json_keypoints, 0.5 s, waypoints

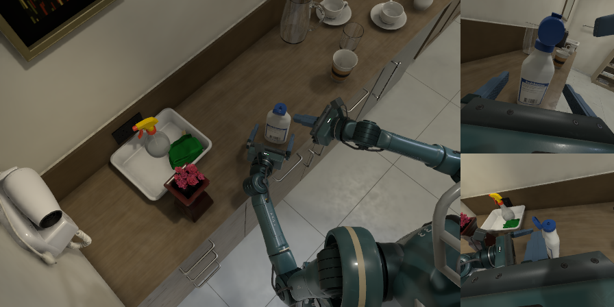R 515 259 249, 49 77 -42, 84 -54 0, 0. L 525 321 140, 93 -32 -18, -32 -95 1, 110. Camera -65 437 1234, 43 2 -90, 0 -100 -2
{"right": {"points": [456.8, 166.9, 299.2, 506.9, 264.1, 248.8, 523.8, 253.3, 248.8]}, "left": {"points": [413.5, 359.4, 162.0, 504.4, 259.8, 140.6, 546.0, 383.0, 139.7]}}

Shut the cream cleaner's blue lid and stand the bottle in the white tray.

{"right": {"points": [454.5, 214.7, 294.4, 503.8, 312.3, 244.0, 520.8, 301.7, 244.0]}, "left": {"points": [458.3, 341.8, 157.8, 551.7, 246.0, 136.3, 589.7, 366.1, 135.5]}}
